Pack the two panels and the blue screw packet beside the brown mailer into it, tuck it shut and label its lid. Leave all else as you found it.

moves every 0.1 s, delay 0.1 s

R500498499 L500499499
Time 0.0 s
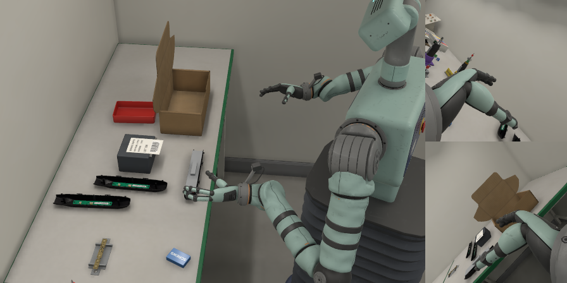C540 R552774633429500429430509570081t513490603i518589604m503590605e667747642 L489764517419498559559512580081t513510603i518411604m503411605e572777447

B502498500
B506492502
B513483504
R500501504 B519475505
B525468506
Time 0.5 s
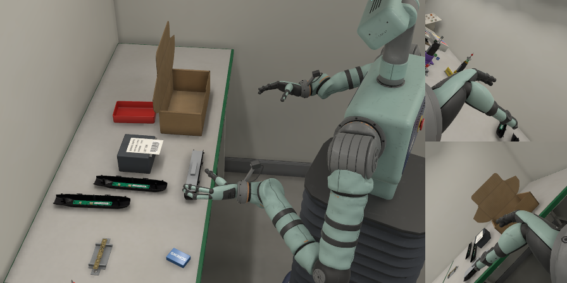C540 R550772637430501429429508570081t513490603i518589604m503590605e665747647 L488764520419498559558512581081t513510603i518411604m503411605e572777451

B530462508
B534456509
B537452510
B540450511
B541449511
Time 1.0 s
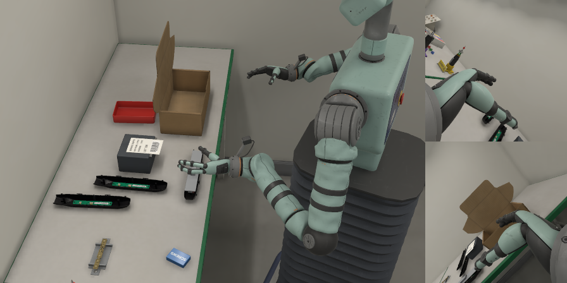C540 R541773665432500426427509568081t513490603i518589604m503590605e657747676 L483764547417498556555512582081t513510603i518411604m503411605e570777477

B541448511
B540449511
B538451510
B535455509
B531461508
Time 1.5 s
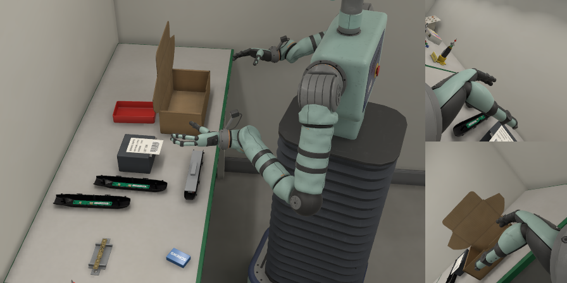C540 R529774698435500424424509564081t513490603i518589604m503590605e644747713 L475764577415498552552513585081t513510603i518411604m503411605e565777511

B526467507
B521473506
B515481504
B508489502
hold
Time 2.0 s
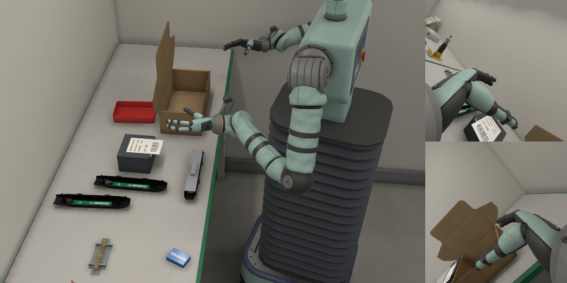C540 R522774715437500422423509563081t513490603i518589604m503590605e635747735 L471764593414499550550513586081t513510603i518411604m503411605e562776530

hold
hold
hold
hold
hold
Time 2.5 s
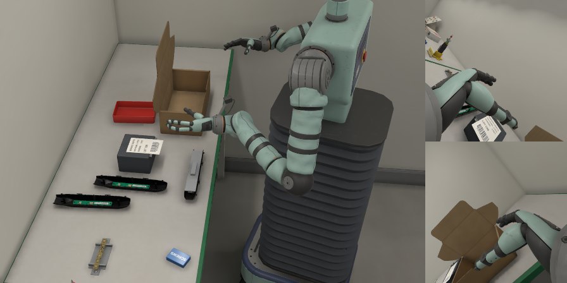C540 R522773714437501422423509563081t513490603i518589604m503590605e635747736 L471764592414498550550512586081t513510603i518411604m503411605e561777532

hold
hold
hold
R500500498 L500500498
R500506499e498503503 L500506499e502507502
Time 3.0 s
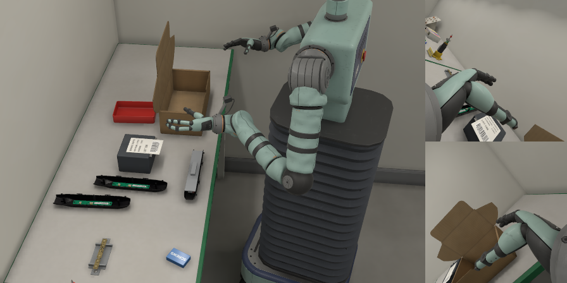C540 R522774714437500422423509563081t513490603i518589604m503590605e635747736 L471764593414498550550512586081t513510603i518411604m503411605e561777532

R500513500e497508505 L500514500e504516503
R500521500e497514505 L500521500e504522503
R500525500e496517504 L500525500e503522502
R500522499500500499500e497517504 L500522499e502521502
R500518499e498516504 L500519499500500500500e502521502
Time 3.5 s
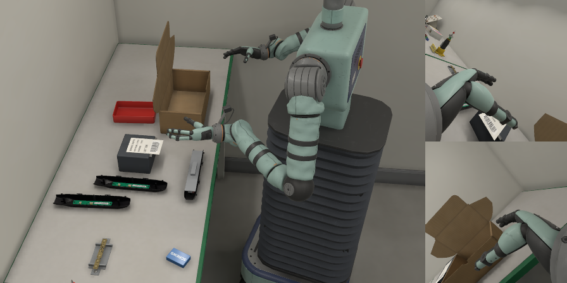C540 R522785715437501422423509563081t513490603i518589604m503590605e633753738 L471775593414499550550512586081t513510603i518411604m503411605e563785533

R501518499e498516504 L501518499e502521502
R501517499e498516504 L501517499e501521501
R500517499e498516504 L500517499e501521501
R500516499500500501500e498515504 L500516499e502521502
R501510499e499512505 L501511499e502521502
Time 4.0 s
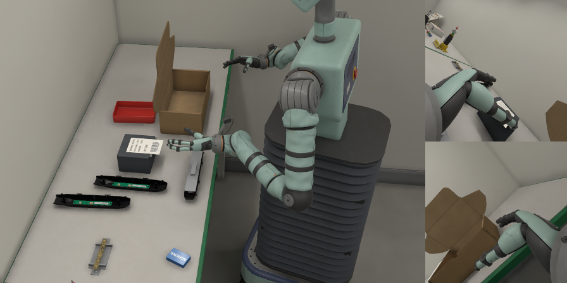C540 R522796715437501422423510563081t513490603i518589604m503590605e632762740 L471786593414499550550512586081t513510603i518411604m503411605e564796534

Re500505504 Le501513501
hold
hold
hold
hold
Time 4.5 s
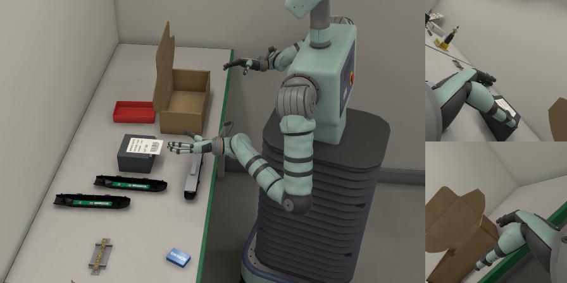C540 R522797714437500422423509563081t513490603i518589604m503590605e632764741 L471788593414499550550512586081t513510603i518411604m503411605e565802534

L495499498496504501500t500498501i500502501m500502500
L490498496490508502500t500495501i500505501m500505500
L486498494485510503500t500496501m500505500
L482498493481512503500t500497501i500501500m500501500
L480497493479514502500t500491501i500504501m500502500
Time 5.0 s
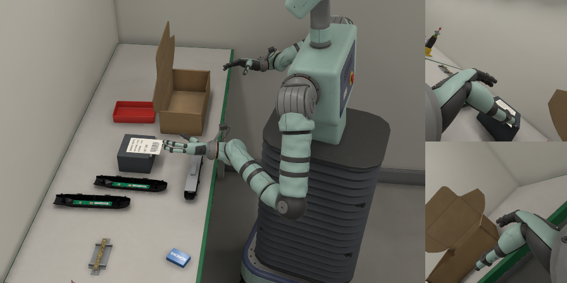C540 R522798715437500422423509563081t513490603i518589604m503590605e632765741 L466788592420505560559529575078t513506604i518416605m503415605e559797526

L480497493478514500500t500498500i500501500
L481496494477513499500t500495501i500504501m500502500
L482496494477513499500t500504499i500499499
L482496494478513499500
L483497494478513498500
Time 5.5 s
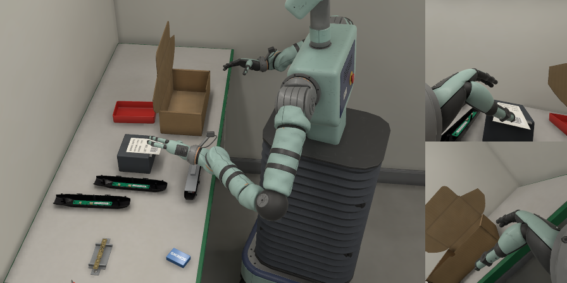C540 R522797714437501422423509563081t513490603i518589604m503590605e632765741 L455788589438534571575554539072t513502605i518418606m503417605e541777508

L485497494478514498500i500499500
L486497494479514498500
L487497494479515498500
L488497493479516499500
L490497493480516500500
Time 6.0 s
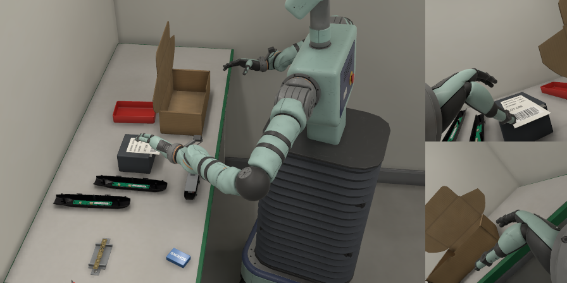C540 R522797714437501422423509563081t513490603i518589604m503590605e632765741 L447788586459564565581559494076t513505604i518417605m503417605e526750501

L491498493481516501500
L492499493481517501500
L492499493481518502500
L493500492482519503500
L494501491483520503500e493509505
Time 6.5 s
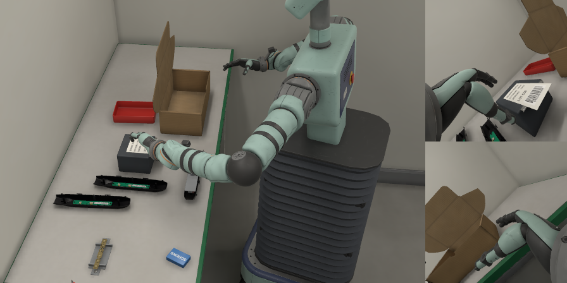C540 R522798714437501422423509563081t513490603i518589604m503590605e632765741 L442788582475584548569550448076t513505604i518417605m503417605e520738502

L495502491484520504500e492509506
L494501491484520505500e490509507
L494503490484520505500
L494504490485520505500
L493505489485521505500
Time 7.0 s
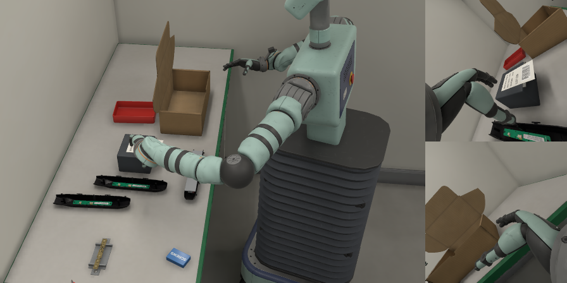C540 R522798714437501422423509563081t513490603i518589604m503590605e632765741 L439791576482594528538533414076t513505604i518417605m503417605e516743505

L492506489486521506500
L490507489486521506500
L490509490485520505500
L492512493486518504500
L495515496487514504500
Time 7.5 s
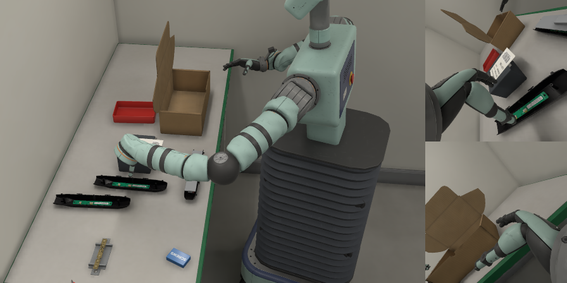C540 R522798714437501422423509563081t513490603i518589604m503590605e632765741 L433796570480597510499510401076t513505604i518417605m503417605e506748513

L497519498492508503500
L499520499
L500512499
L501503500
L501499500
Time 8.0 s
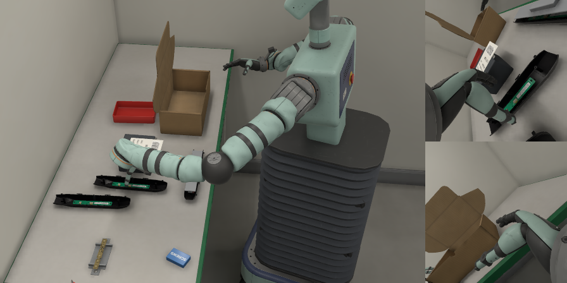C540 R522798714437501422423509563081t513490603i518589604m503590605e632765741 L431805569477597503488501401076t513505604i518417605m503417605e503753518

hold
hold
hold
L501497500
L502496499
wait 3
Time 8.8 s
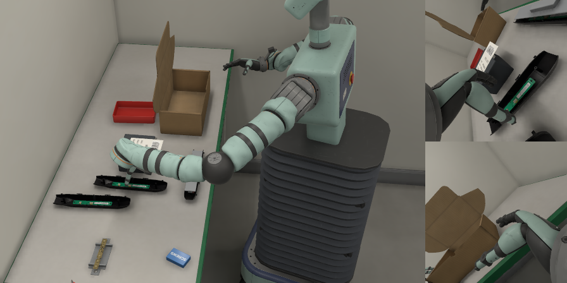C540 R522798714437501422423509563081t513490603i518589604m503590605e632765741 L432804568477597503488501401076t513505604i518417605m503417605e503752518

L501506500499500499500t500494500i500505500m500505500
L502514499
L501517499t500495500i500505500m500505500
L500517500t500495500i500505500m500505500
L500515500t500494500i500505500m500505500
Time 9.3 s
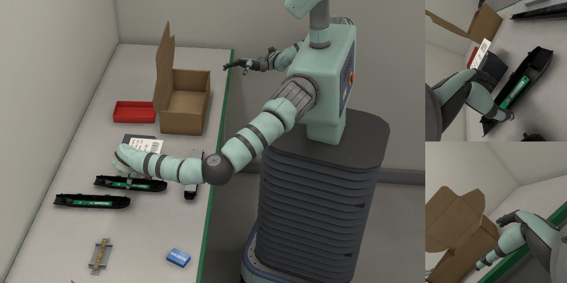C540 R522798714437501422423509563081t513490603i518589604m503590605e632765741 L432811568478598503488500401064t513499604i518423605m504422605e503755519

L501512500i500505500m500505500
L501506500t500495500i500505500m500505500
Lt500495500i500505500m500505500
L501499500t500495500i500505500m500505500
Lt500496500i500505500m500505500
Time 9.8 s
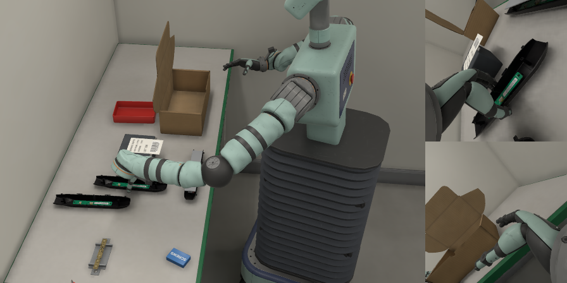C540 R522798714437501422423509563081t513490603i518589604m503590605e632765741 L431816568478598502488500401048t513491604i518431605m504430605e503758521

Lt500496500i500505500m500505500
Lt500496500i500505500m500505500
Lt500496500i500505500m500505500
Lt500501500i500501500m500505500
Lt500496500i500502500m500501500
Lt500489499i500506499m500502499
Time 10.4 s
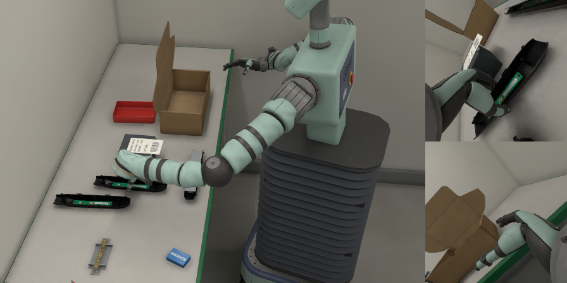C540 R522798714437501422423509563081t513490603i518589604m503590605e632765741 L431816568478598502488500401039t513488605i518437606m504437606e503758521

Lt501482497i500510498m500503499
Lm500505499
Lt501482496i500512497m500507498
hold
L501496500
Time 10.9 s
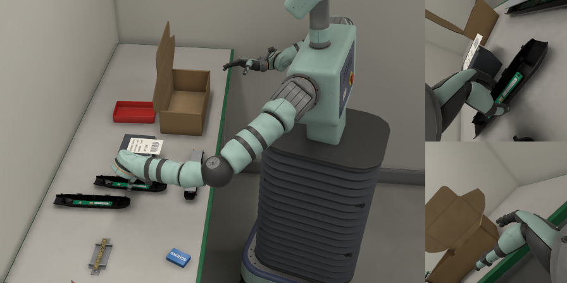C540 R522798714437501422423509563081t513490603i518589604m503590605e632765741 L431816568478598502488500401036t513486604i518438605m504437605e503758521

L501487500e499491498
L501477500500499500500
L506469502498495498500
L511464505496491495500
L518462512495488494500
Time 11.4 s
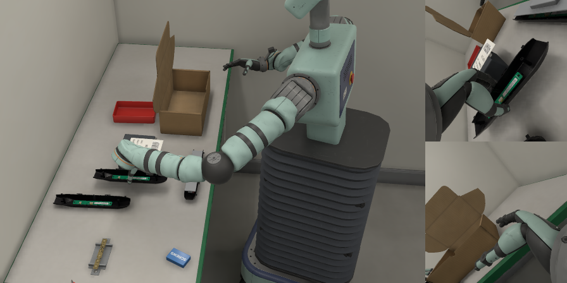C540 R522798714437501422423509563081t513490603i518589604m503590605e632765741 L433805569480598499493498400036t513486604i518438605m504437605e503752518

L524464518495486493500
L527469524494485493500
L528473529494484494500
L527476533495484495500
L527479535495484495500
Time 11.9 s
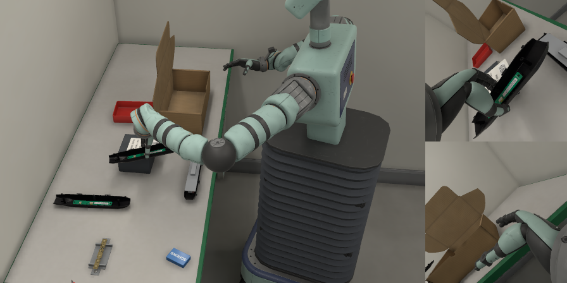C540 R522798714437501422423509563081t513490603i518589604m503590605e632765741 L447789581494599484520486403036t513486604i518438605m504437605e504737514

L526483538495483496500
L525486541495483497500
L523488543496483497500
L522490544496483498500
L521492546496483499500
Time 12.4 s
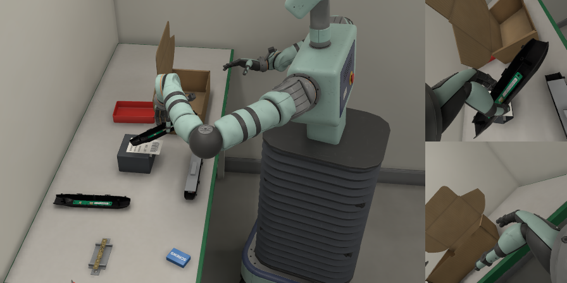C540 R522798714437501422423509563081t513490603i518589604m503590605e632765741 L460781603506596474548475416036t513486604i518438605m504437605e495733523

L520494548497482500500
L518496548497482500500
L516497548497482501500
L514498548498482502500
L512499548498483502500
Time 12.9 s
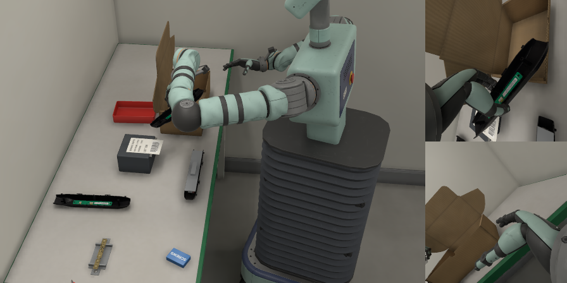C540 R522798714437501422423509563081t513490603i518589604m503590605e632765741 L470780629515594471573470439036t513486604i518438605m504437605e482732550

L510501548498483502500t502482497i499511498
L509502548499482503500
L507502547499482504500
L505502546500483504500
L503503543500484504500
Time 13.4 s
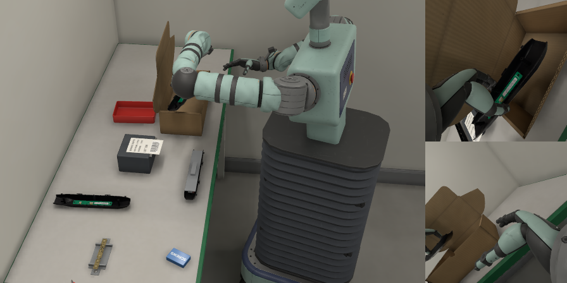C540 R522798715437500422423509563081t513490603i518589604m503590605e632765741 L475781657519594472590472468036t513486605i518437605m503437605e480726583

L502503540500484504500
L501502532501487504500
L501501522501491503500
L501500510
hold
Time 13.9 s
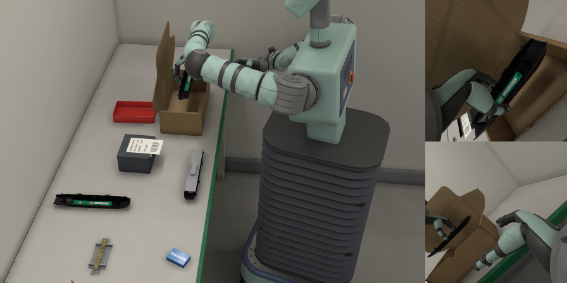C540 R522798715437500422423509563081t513490603i518589604m503590605e632765741 L476783675519595476597478490036t514486605i518437605m503437605e489725607

hold
L500498498
hold
hold
L504510497500500498500e499512500
L507522495499500496500
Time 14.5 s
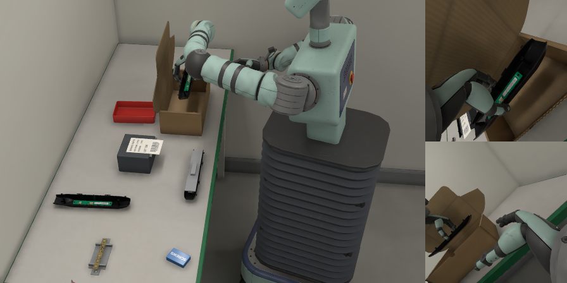C540 R522798715437500422423509563081t513490603i518589604m503590605e632765741 L475783675519595476597478490036t514486605i518437605m503437605e489725608

L507529495499500494500
L506534497499500492500
L506537498499500492500
L506535498500500492500
L504529498500500494500
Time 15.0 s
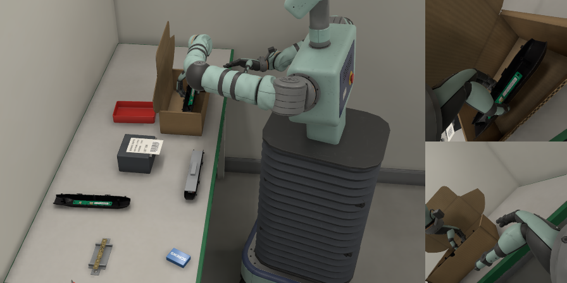C540 R522798715437501422423509563081t513490603i518589604m503590605e632765741 L479800674531592474594466490036t514486605i518437605m503437605e490737608

L503523498500500496500
L502518498
L501513499
L501506499500500500500
Lt500483497
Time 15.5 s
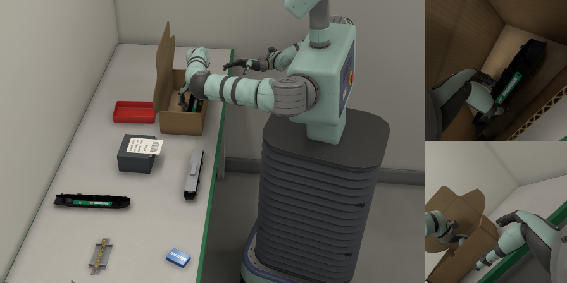C540 R522798715437500422423509563081t513490603i518589604m503590605e632765741 L480813673537589474591459491036t514486605i518437605m503437605e492746609

hold
hold
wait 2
L500498498
hold
L501499498
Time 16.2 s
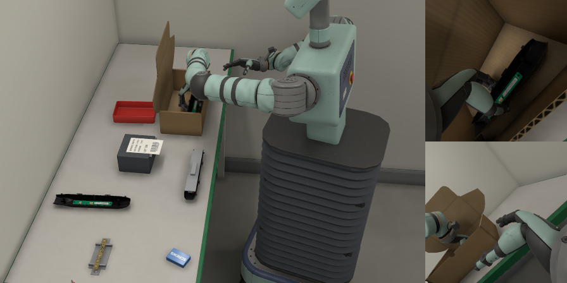C540 R522798715437500422423509563081t513490603i518589604m503590605e632765741 L480814673537589474591459491036t513486605i518438605m503437605e492746609

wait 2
Lt500487498i500509499m500505499
Lt500495500i500503500m500502500
L500497498t500501500i500499500m500499500
Lt500501500i500498500m500499500
L501498499t500501500i500498500m500498500
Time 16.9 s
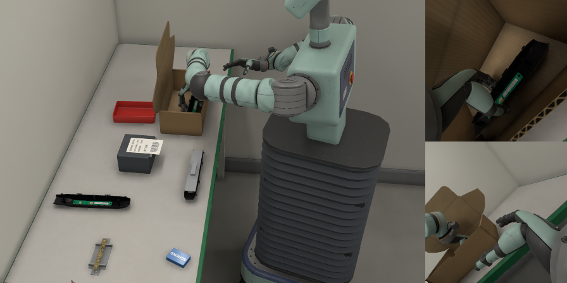C540 R522798715437500422423509563081t513490603i518589604m503590605e632765741 L480813673537589474591459491039t513488605i518436606m503436605e492746609

Lt500502500i500498500m500497500
Lt500504500i500495500m500496500
Lt500502500i500494500
hold
Li500495500
L500498498i500495500
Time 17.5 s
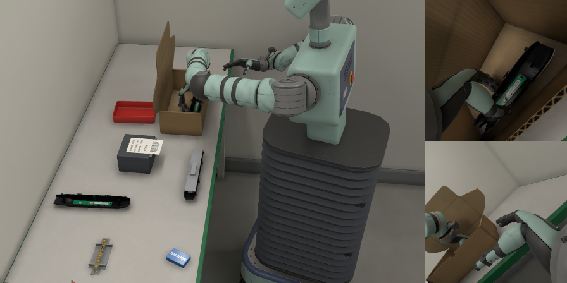C540 R522798715437500422423509563081t513490603i518589604m503590605e632765741 L480813673537589474591459491046t513491605i517433605m503431605e492746609

L500491498500500501500
L500483499501500503500i500495500
L496476500501500506500i500501500
L491471500501500508500
L487462500501500508500i500503500
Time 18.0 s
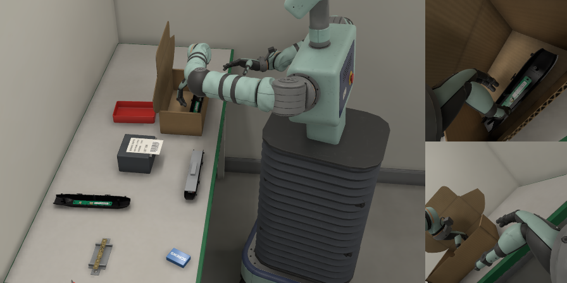C540 R522798715437500422423509563081t513490603i518589604m503590605e632765741 L478806674531592475593466490048t513491605i518429605m503431605e490742608

L486456499501499508500
L489458491501496507500
L495466481502492504500
L502478465503488502500
L506487451503485501500
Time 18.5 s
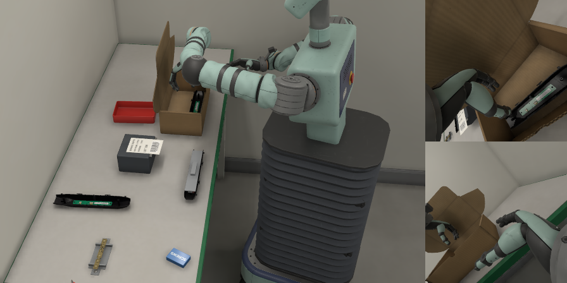C540 R522798715437500422423509563081t513490603i518589604m503590605e632765741 L473786668522596480597477498047t513491605i517431605m503431605e487728603

L505493445503485500500
L503496444503485499500
L498498444503484499500e493493451
L494499445503483500500
L489501445503482501500
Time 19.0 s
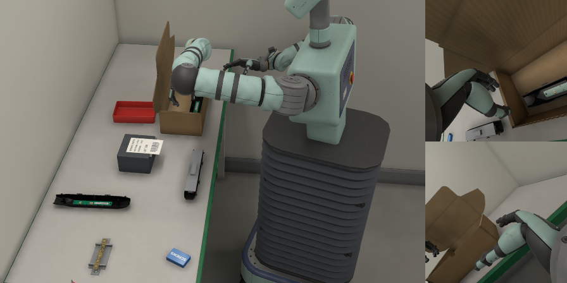C540 R522798715437500422423509563081t513490603i518589604m503590605e632765741 L473783640524597494594478524047t513491605i517431605m503431605e480719578

L485502446502482501500
L480502449502482501500
L476502451502481502500
L473503453502481502500
L471503455501482503500e509504468
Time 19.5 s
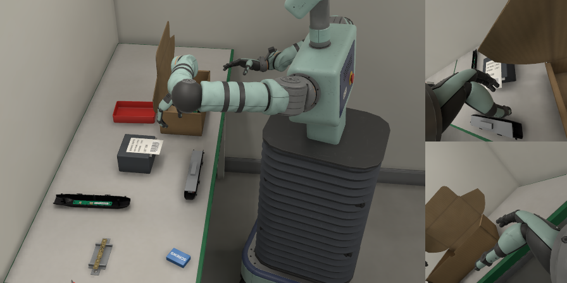C540 R522798714437500422423509563081t513490603i518589604m503590605e632765741 L462785613521597508581478554047t513491605i517431605m503431605e482716552

L468502457501482504500e508506475
L467502459501482504500
L466503460500483504500
L465503461499483505500
L464502462499483505500
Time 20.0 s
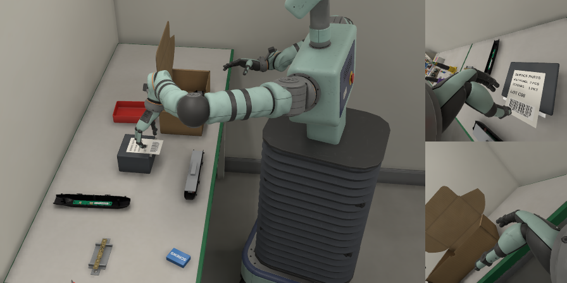C540 R522798714437501422423509563081t513490603i518589604m503590605e632764741 L443787590511598515560481578047t513491605i517431605m503431605e487718539

L463502462498483506500
L464502462498484506500
L465503463498485506500
L465504462497485507500
L465504462496485508500
